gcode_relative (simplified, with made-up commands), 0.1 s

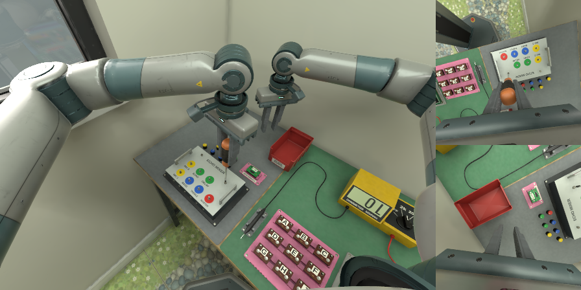R 605 -312 124, 1 0 -100, 1 100 0, 30. L 454 -113 191, 0 0 -100, 88 48 0, 29. Base. Head -12 49. Camera 133 -19 626, 64 -13 -76, -21 -98 0

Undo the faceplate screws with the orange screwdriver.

T2 G91 G1 X0.5 Y-0.5 Z-4.6 A-0.3 B-0.2 C0.7 S0.0
